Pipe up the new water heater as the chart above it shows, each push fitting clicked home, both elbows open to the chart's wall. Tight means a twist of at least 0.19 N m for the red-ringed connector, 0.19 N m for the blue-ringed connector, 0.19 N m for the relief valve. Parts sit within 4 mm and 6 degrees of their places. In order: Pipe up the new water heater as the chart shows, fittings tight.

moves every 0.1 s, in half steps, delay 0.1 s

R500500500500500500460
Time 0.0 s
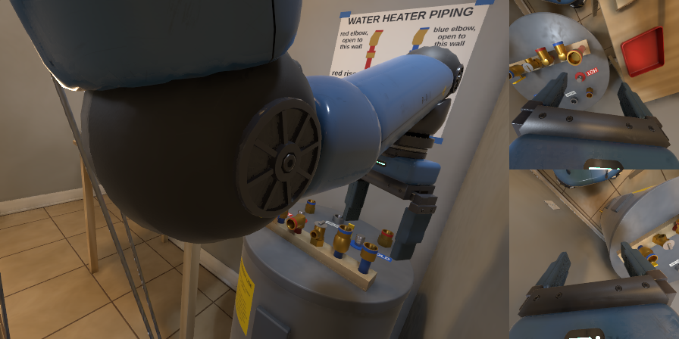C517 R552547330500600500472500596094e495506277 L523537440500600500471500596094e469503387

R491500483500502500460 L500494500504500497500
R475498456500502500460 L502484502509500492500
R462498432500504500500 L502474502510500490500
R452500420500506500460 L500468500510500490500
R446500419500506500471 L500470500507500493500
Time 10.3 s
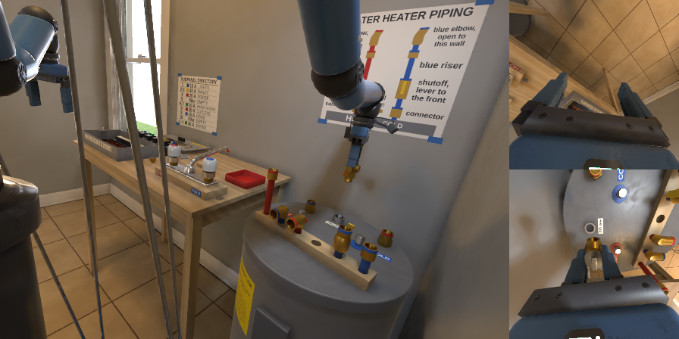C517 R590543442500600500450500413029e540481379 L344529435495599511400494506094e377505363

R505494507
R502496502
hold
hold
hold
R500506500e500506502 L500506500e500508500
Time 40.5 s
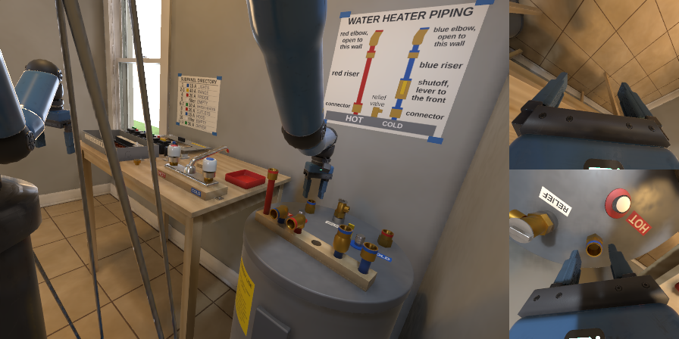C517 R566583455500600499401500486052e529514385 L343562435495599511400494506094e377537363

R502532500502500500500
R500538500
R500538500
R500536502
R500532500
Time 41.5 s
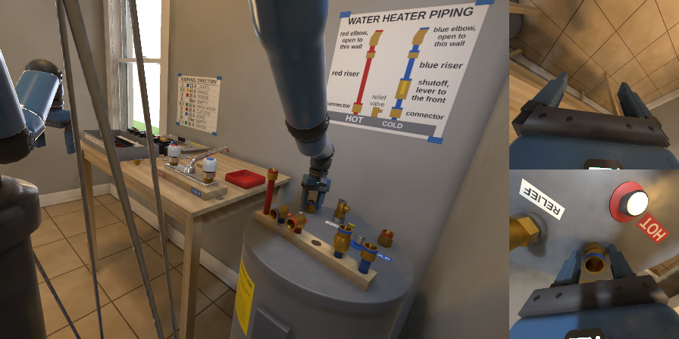C517 R566596456500600500401500486052e531509389 L343562435495599511400494506094e377537363

hold
hold
hold
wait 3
R502470498500484500500
R504440491500466500500
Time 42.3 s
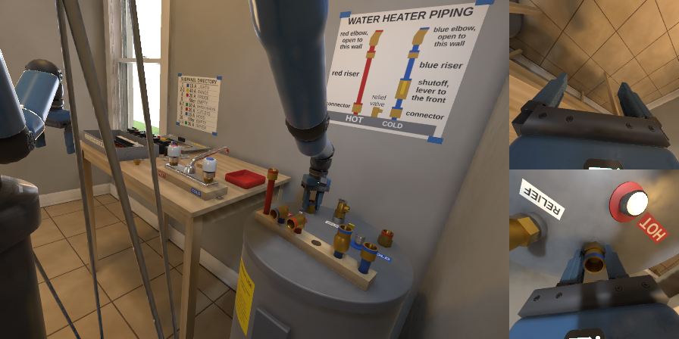C517 R566595456500600500401500484039e531511388 L343562435495599511400494506094e377537363

R513426473500446500500
R523426453500428500500
R534442434498418500500
R540462423498412500500
R543480416500408500500
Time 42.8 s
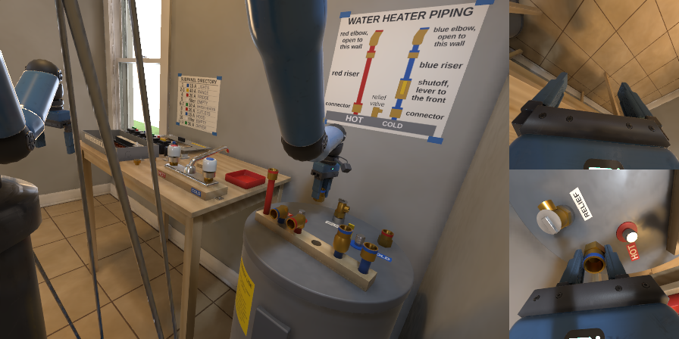C517 R572577444500600500429500430039e530522375 L343562435495599511400494506094e377537363

R545492414500408500500
R546502414498410498500
R545508416498410498500
R543514416500414500500
R543520418500422500500
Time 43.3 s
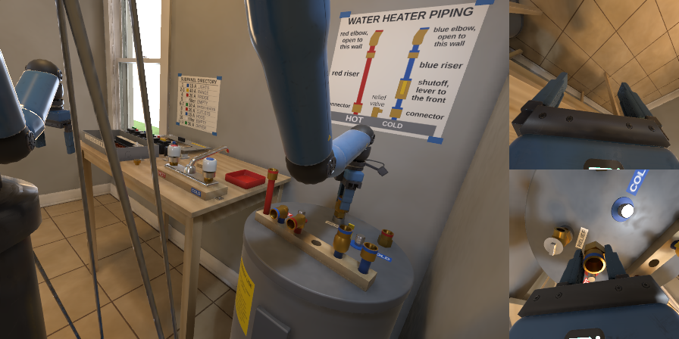C517 R585577422500600500506500400039e532529361 L343562435495599511400494506094e377537363

R539524427500440500500
R531524441500460500500
R519522462500480498500
R509516482
R503508493
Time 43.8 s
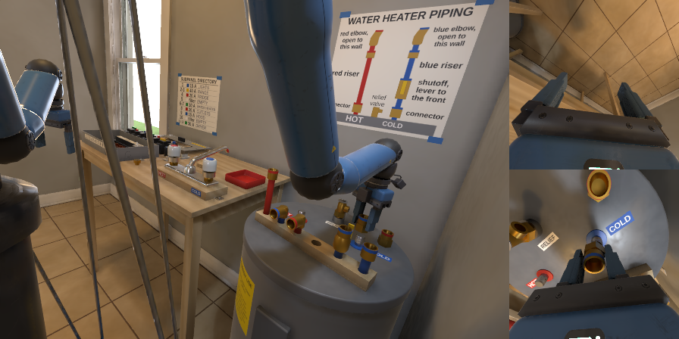C517 R593583406500600501545500411039e532532354 L344562435495599511400494506094e377537363

hold
hold
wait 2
R500502500
R500508502
R500512502
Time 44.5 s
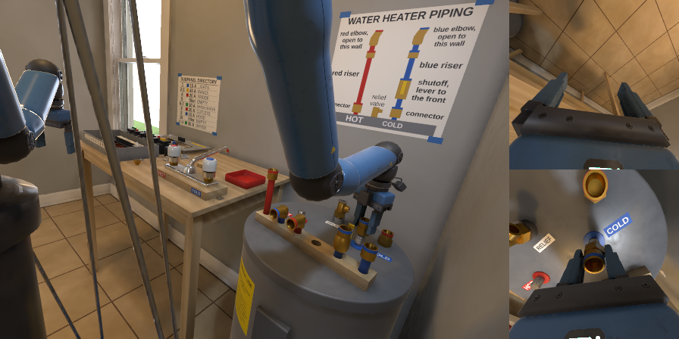C517 R594585406500600500545500411039e532532354 L344562435495599511400494506094e377537363

R500512500
R500512498
R500512498500508500500
R500508500498548500500
R500502500498592500500
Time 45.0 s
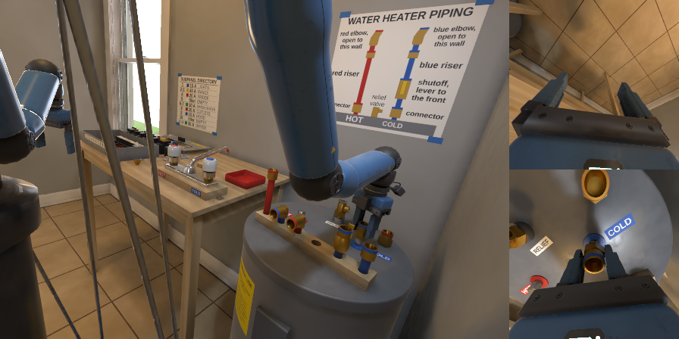C517 R594588406500600500538500408039e532532354 L343562435495599511400494506094e377537363

R500502500500612500500
R500502498500616500500
R500502498498616500500
R500500500500616500500
R500500500500616500500
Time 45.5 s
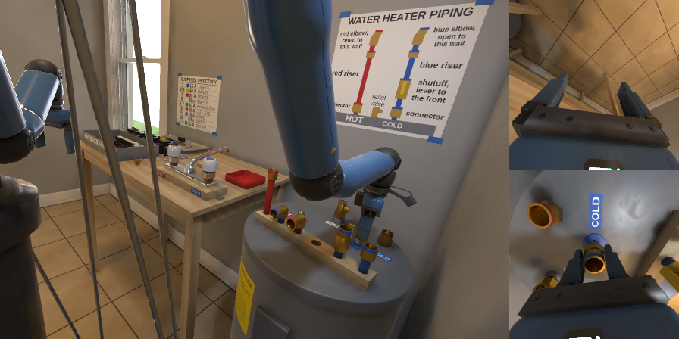C517 R594588406500600500439500421039e532532354 L343562435495599511400494506094e377537363

R500500500500616500500
R500500500500616500500
R500500500500616500500
R500500500500616500500
R500500502500616500500
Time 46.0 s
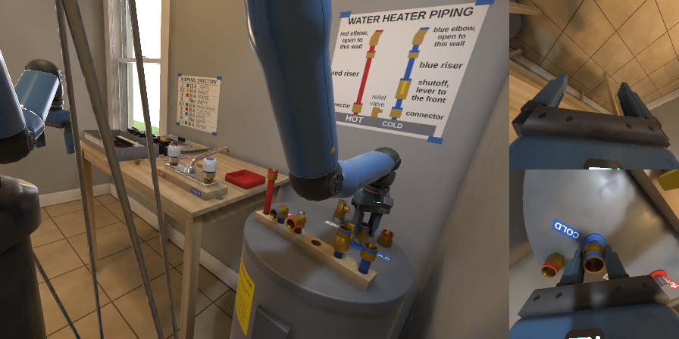C517 R593588405500600500402500518039e532532354 L343562435495599511400494506094e377537363

R500500502500616500500
R500500502500616500500
R500500502500616500500
R500500502500616500500
R500500502500616500500
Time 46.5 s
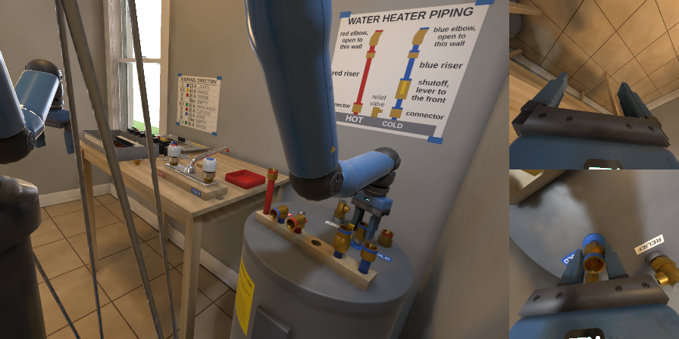C517 R593588406500600500471500596039e532532354 L343562435495599511400494506094e377537363

R500500502500616500500
R502500502500616500500
R502500502500616500500
R502500502500616500500
R502500502500616500500
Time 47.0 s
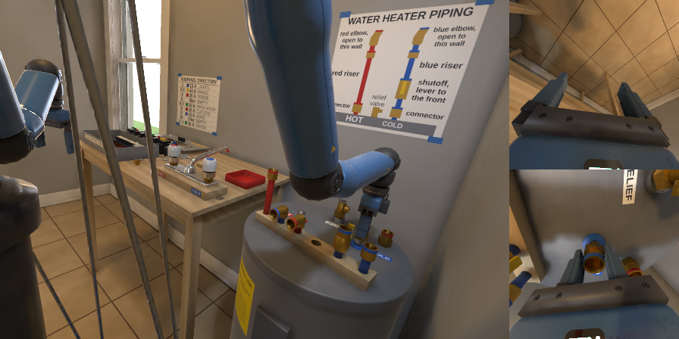C517 R593588406500600500572500569039e532532354 L343562435495599511400494506094e377537363

R502500502500616500500
R502502500500608500511
R502502500500568500500
hold
hold
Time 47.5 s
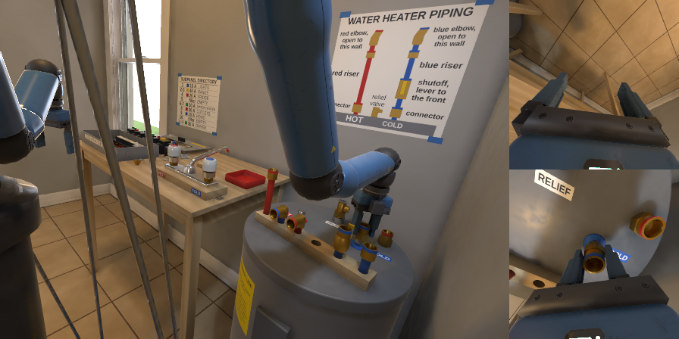C517 R593589406500600500600500492050e533532354 L343562435495599511400494506094e377537363

R500498500500500500500
hold
hold
hold
R500498500500454500500
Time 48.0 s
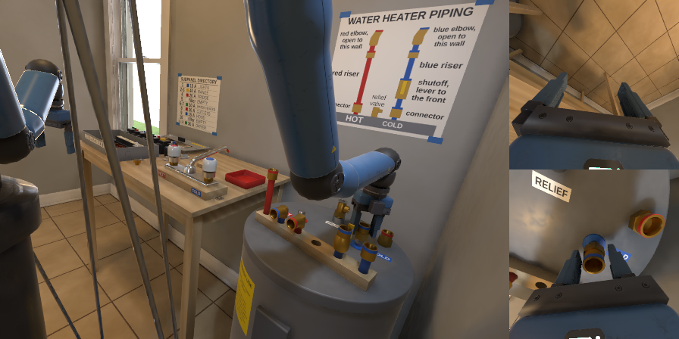C517 R594589406500600500600500492050e533532355 L343562435495599511400494506094e377537363

R500496498500410500500
R500496498500394500500
R500500498500394500500
R500500500500394500500
R500500500500392500500
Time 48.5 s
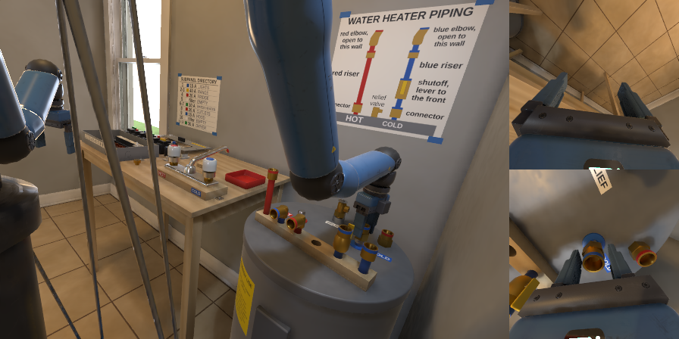C517 R594588406500600500573500568050e532532354 L343562435495599511400494506094e377537363

R500500500500392500500
R500500498500392500500
R500500498500392500500
R500498500500394500500
R500498500500394500500
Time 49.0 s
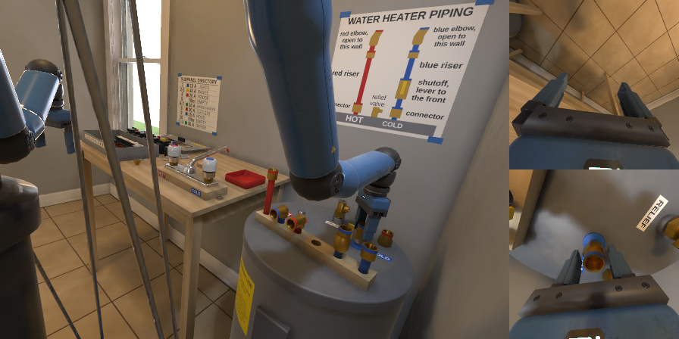C517 R594588406500600500480500598050e532532354 L343562435495599511400494506094e377537363

R500500500500392500500
R500500500500392500500
R500500500500392500500
R500498500500394500500
R500500500500394500500
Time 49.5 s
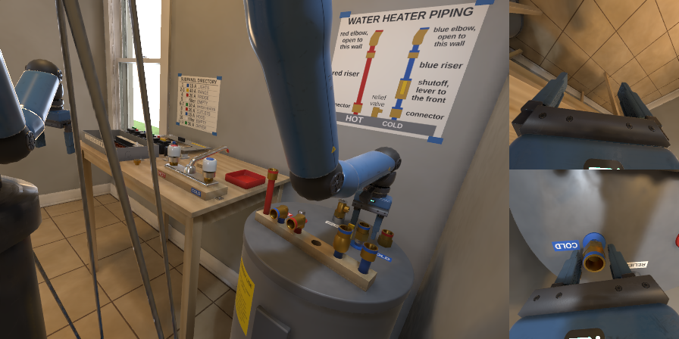C517 R594588406500600500403500525050e533532354 L343562435495599511400494506094e377537363

R500500500500392500500
R500500500500392500500
R500498500500394500500
R500498498500394500500
R500500498500392500500
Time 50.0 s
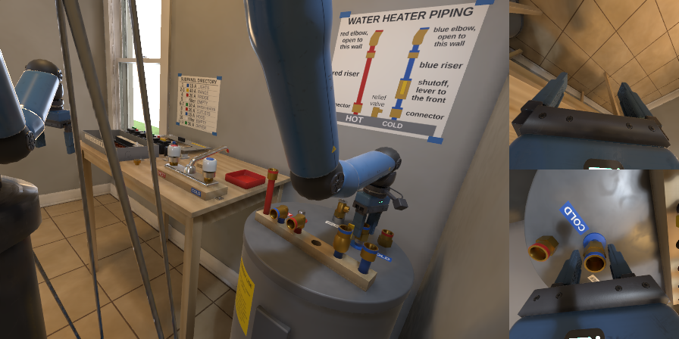C517 R594588406500600500428500431050e533532354 L343562435495599511400494506094e377537363

R500500500500400500477
R500500500500438500500
R500500500500478500500
hold
hold
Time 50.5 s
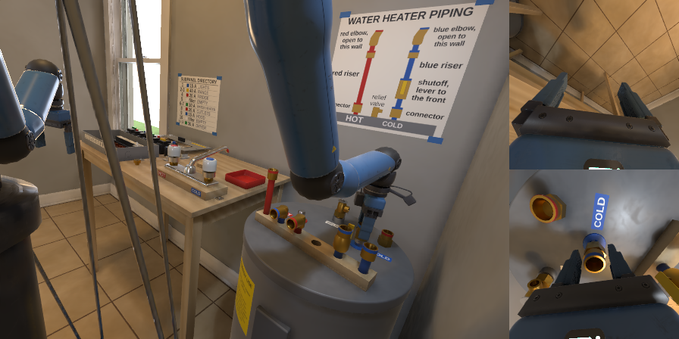C517 R594588406500600500468499405046e533532355 L343562435495599511400494506094e377537363

hold
R500498500500508500500
R500498500500546500500
R500498500500586500500
R500498500500604500500
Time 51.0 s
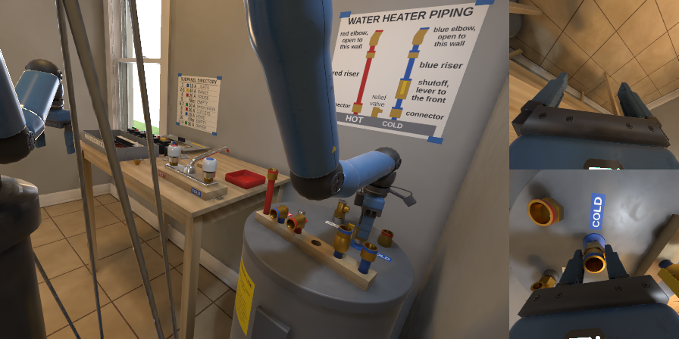C517 R594588406499600500447499415040e533532354 L344562435495599511400494506094e377537363

R500498502500606498500
R500498502500608498500
R500498502500608500500
R500498502500608500500
R500498502500606498500
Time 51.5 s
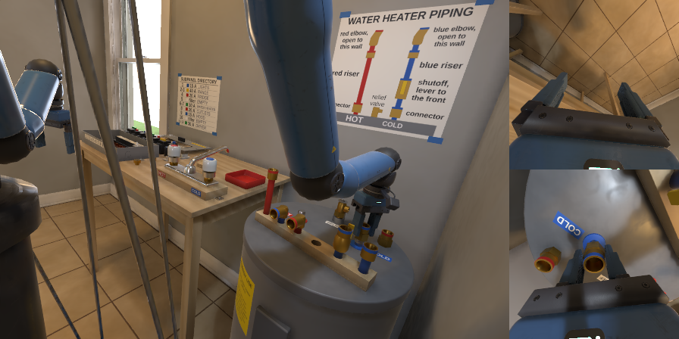C517 R593588406499600500400499500040e533532354 L343562435495599511400494506094e377537363

R500498502500606498500
R502498502500608500500
R502498502500608500500
R502498502498608498500
R502498502498608498500
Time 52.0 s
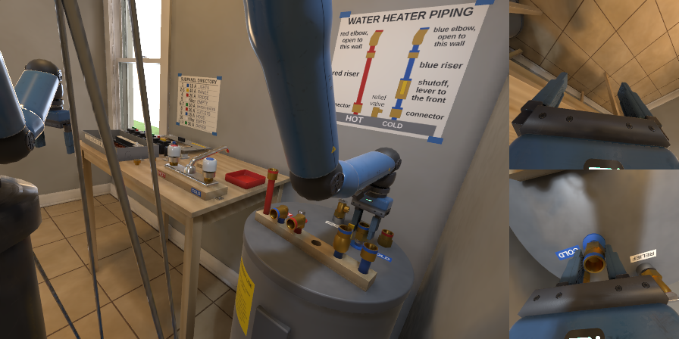C517 R593588406499600500447500585040e532532354 L343562435495599511400494506094e377537363

R502498502498608498500
R502498502498606498500
R502498500498606498500
R502498500498608500500
R502498500498608500500
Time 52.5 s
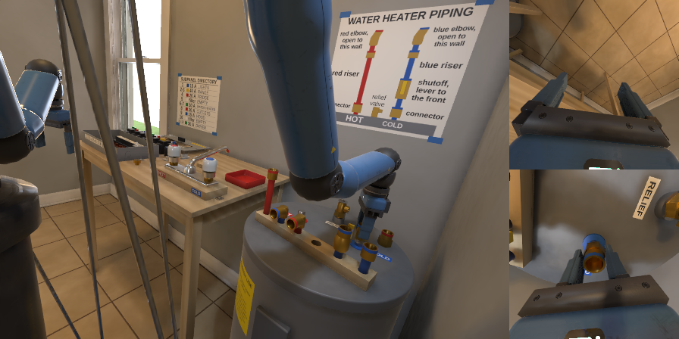C517 R593589406500600500544500590040e532532354 L343562435495599511400494506094e377537363

R502498500498608500500
R502498500498608500500
R502498500498608500500
R502498500498600500510
R502498500498562500500
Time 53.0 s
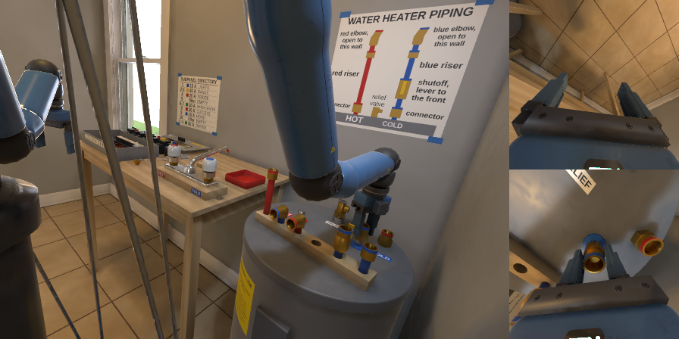C517 R593589406500600500599500510040e532532354 L343562435495599511400494506094e377537363

hold
hold
R500500498500500502500
hold
hold
